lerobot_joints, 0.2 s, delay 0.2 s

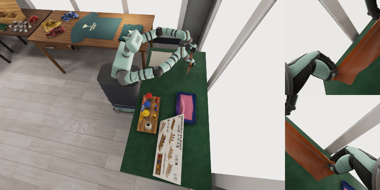R joints 125 25 -82 53 94 -90 94, 739 19 157, 10 -1 -100, 98 -17 10, 0, tips 13 38 102, 18 48 105, 4 46 104. L joints 109 57 -66 65 96 -74 47, 770 211 157, 10 -1 -99, -98 17 -10, 0, tips 13 -34 102, 17 -46 104, 4 -47 104. Torso joints 89. Base. Camera 461 -871 1129, -12 47 -87, 99 14 -6
{"right_j1.pos": 125.4, "right_j2.pos": 25.4, "right_j3.pos": -81.9, "right_j4.pos": 52.6, "right_j5.pos": 93.8, "right_j6.pos": -90.4, "right_j7.pos": 94.5, "right_grip.pos": 0, "right_thumb_x.pos": 13.3, "right_thumb_y.pos": 37.7, "right_thumb_z.pos": 102.3, "right_index_x.pos": 18.1, "right_index_y.pos": 48.2, "right_index_z.pos": 104.7, "right_middle_x.pos": 3.9, "right_middle_y.pos": 46.1, "right_middle_z.pos": 104.2, "left_j1.pos": 109.4, "left_j2.pos": 57.0, "left_j3.pos": -66.4, "left_j4.pos": 65.4, "left_j5.pos": 96.2, "left_j6.pos": -74.4, "left_j7.pos": 47.0, "left_grip.pos": 0, "left_thumb_x.pos": 13.2, "left_thumb_y.pos": -34.4, "left_thumb_z.pos": 102.4, "left_index_x.pos": 17.1, "left_index_y.pos": -46.4, "left_index_z.pos": 104.0, "left_middle_x.pos": 3.7, "left_middle_y.pos": -46.8, "left_middle_z.pos": 104.0, "t1.pos": 89.0, "forward.pos": 0.0, "left.pos": 0.0, "turn_left.pos": 0.0}

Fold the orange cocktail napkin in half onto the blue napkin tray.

{"right_j1.pos": 125.6, "right_j2.pos": 24.7, "right_j3.pos": -82.0, "right_j4.pos": 52.0, "right_j5.pos": 93.9, "right_j6.pos": -90.6, "right_j7.pos": 94.5, "right_grip.pos": 0, "right_thumb_x.pos": 14.2, "right_thumb_y.pos": 47.0, "right_thumb_z.pos": 98.3, "right_index_x.pos": 17.3, "right_index_y.pos": 39.2, "right_index_z.pos": 101.3, "right_middle_x.pos": 3.6, "right_middle_y.pos": 43.5, "right_middle_z.pos": 102.9, "left_j1.pos": 109.0, "left_j2.pos": 57.6, "left_j3.pos": -66.2, "left_j4.pos": 65.8, "left_j5.pos": 96.4, "left_j6.pos": -74.2, "left_j7.pos": 46.6, "left_grip.pos": 0, "left_thumb_x.pos": 14.1, "left_thumb_y.pos": -43.4, "left_thumb_z.pos": 99.1, "left_index_x.pos": 17.3, "left_index_y.pos": -39.3, "left_index_z.pos": 101.8, "left_middle_x.pos": 3.8, "left_middle_y.pos": -44.3, "left_middle_z.pos": 103.0, "t1.pos": 89.0, "forward.pos": -1.9, "left.pos": -103.0, "turn_left.pos": -2.5}
